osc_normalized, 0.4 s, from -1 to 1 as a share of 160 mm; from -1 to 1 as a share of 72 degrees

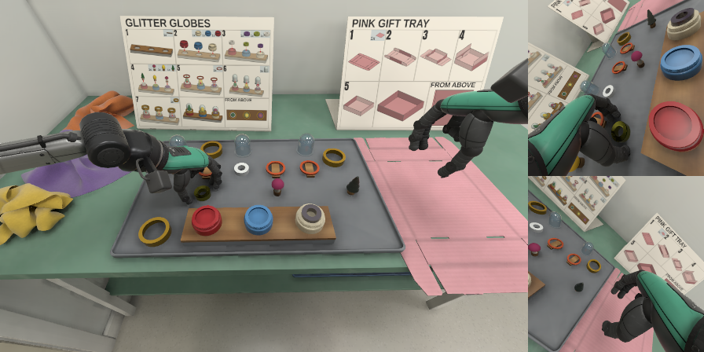R 453 -280 168, 0 0 -100, 99 13 0, 49, tips 15 15 125, 24 79 126, 6 79 126, -10 41 66, -21 39 59. L 496 141 23, 0 0 -100, -71 70 0, 52, tips 15 -14 125, 24 -80 125, 6 -80 125, -10 -41 66, -21 -39 60. Base. Head 0 35. Camera 180 0 415, 68 0 -74, 0 -100 0

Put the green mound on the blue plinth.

[0.000, 0.000, 0.000, 0.000, 0.000, 0.000, -0.04, 0.000, 0.000, 0.000, 0.000, 0.000, 0.000, 0.000, 0.000, 0.000, 0.000, 0.000, 0.000, 0.000, 0.000, 0.000, 0.000, 0.000, 0.000, 0.000, 0.000, 0.000, 0.68, 0.000, -0.081, 0.001, 0.000, 0.085, 0.001, 0.000, 0.090, 0.001, 0.000, 0.000, 0.000, 0.000, 0.000, 0.000, 0.000, 0.000, 0.000, 0.000, 0.000]
